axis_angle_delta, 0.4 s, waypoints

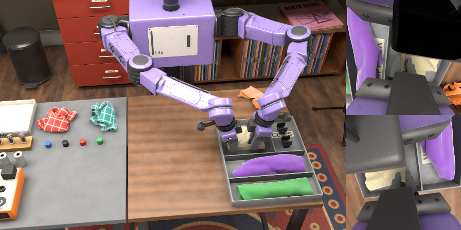R 542 184 35, -1 30 -96, 100 0 -1, 16. L 541 255 35, -1 -17 -98, -100 0 1, 16. Base. Camera 1461 -80 1177, -69 4 -72, 8 100 -2

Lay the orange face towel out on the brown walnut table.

right position: 0.1 0.1 0.0; rotation: 0.00 -0.99 -0.16 0.1
left position: 0.2 -0.1 0.0
base: 0.0 0.0 0.0
